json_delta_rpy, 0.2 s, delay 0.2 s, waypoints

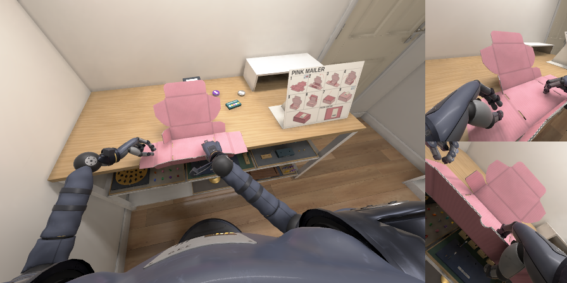R 469 -55 807, 25 -4 -97, 95 20 24, 60, tips 15 10 124, 23 87 125, 6 84 125, -9 41 64, -21 39 59. L 503 202 860, -3 -67 -74, -98 18 -12, 6, tips 15 -36 124, 24 -57 125, 6 -57 125, -10 -40 66, -22 -39 60. Base. Head -10 55. Camera 120 -12 1413, 57 -10 -81, -18 -98 0

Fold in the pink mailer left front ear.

{"right": {"position": {"x": -0.8, "y": -2.2, "z": -10.4}, "rotation": {"roll": -0.6, "pitch": 1.9, "yaw": 0.0}, "grip": 0.44, "thumb": {"thumb_x": 0.1, "thumb_y": 3.0, "thumb_z": 0.1}, "index": {"index_x": 0.0, "index_y": -5.8, "index_z": 0.8}, "middle": {"middle_x": 0.0, "middle_y": -2.8, "middle_z": 0.9}, "little": {"little_x": 0.4, "little_y": 0.0, "little_z": -0.2}}, "left": {"position": {"x": -81.0, "y": 11.1, "z": -19.2}, "rotation": {"roll": -8.0, "pitch": -1.1, "yaw": -5.4}, "grip": 0.07, "thumb": {"thumb_x": 0.2, "thumb_y": -0.4, "thumb_z": 0.0}, "index": {"index_x": 0.7, "index_y": -0.6, "index_z": 0.6}, "middle": {"middle_x": 0.1, "middle_y": -0.6, "middle_z": 0.7}, "ring": {"ring_x": -0.1, "ring_y": 0.1, "ring_z": 0.0}, "little": {"little_x": 0.2, "little_y": 0.1, "little_z": -0.2}}}
